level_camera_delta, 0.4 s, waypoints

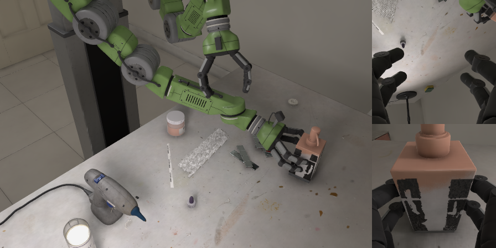R 346 716 691, 81 26 -53, -55 0 -83, 59, tips 19 -37 146, 18 38 146, -18 38 146, -18 -37 146. L 108 516 741, 16 86 -48, 96 -25 -12, 80, tips 18 48 147, 18 -48 147, -18 -48 147, -18 48 147. Camera 782, 0 65 76, 100 0 0

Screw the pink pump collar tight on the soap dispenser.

R500500500500500500493t501500500i500500501m500500501r500500501 L500500500500500500501t500500500m500500500r500500500
